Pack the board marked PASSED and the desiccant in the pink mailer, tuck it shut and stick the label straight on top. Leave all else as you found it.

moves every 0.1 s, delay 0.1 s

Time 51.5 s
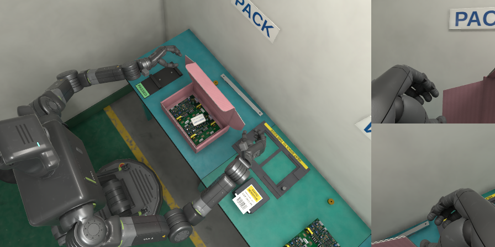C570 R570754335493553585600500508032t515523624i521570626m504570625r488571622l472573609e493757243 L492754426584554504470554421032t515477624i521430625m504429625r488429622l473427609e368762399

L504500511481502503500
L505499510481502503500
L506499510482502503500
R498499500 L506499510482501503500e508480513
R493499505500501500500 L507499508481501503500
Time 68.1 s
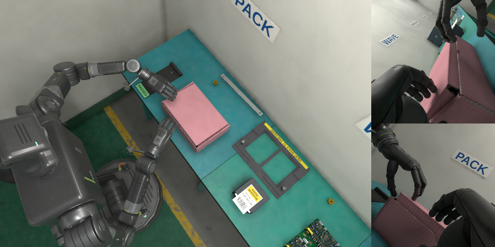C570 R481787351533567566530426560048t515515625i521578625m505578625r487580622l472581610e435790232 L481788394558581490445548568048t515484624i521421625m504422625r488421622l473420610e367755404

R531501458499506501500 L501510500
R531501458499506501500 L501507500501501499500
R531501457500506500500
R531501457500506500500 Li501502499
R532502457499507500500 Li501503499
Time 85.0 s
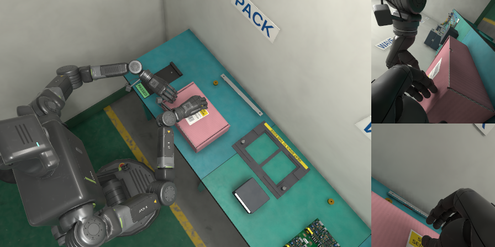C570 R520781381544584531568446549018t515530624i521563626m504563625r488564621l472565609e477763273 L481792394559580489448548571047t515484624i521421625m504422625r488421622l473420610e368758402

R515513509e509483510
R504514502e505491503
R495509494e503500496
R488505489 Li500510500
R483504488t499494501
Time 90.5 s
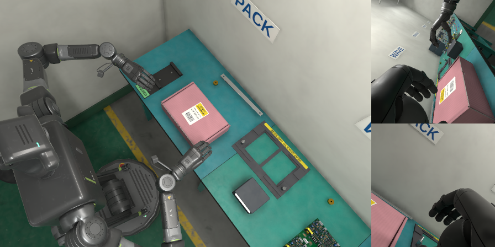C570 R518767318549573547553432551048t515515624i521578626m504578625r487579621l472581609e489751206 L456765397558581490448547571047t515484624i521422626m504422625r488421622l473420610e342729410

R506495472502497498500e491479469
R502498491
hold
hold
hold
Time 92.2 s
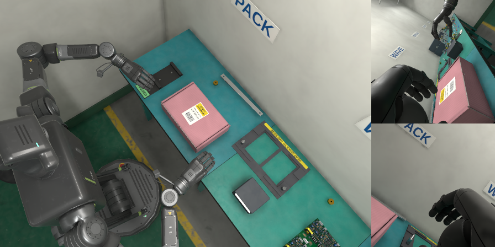C570 R519765308549571551549429551048t515515624i521578626m504578625r487579621l472581609e485743192 L455765397558581490448547572047t515484624i521422626m504422625r488421622l473420610e342728410

done
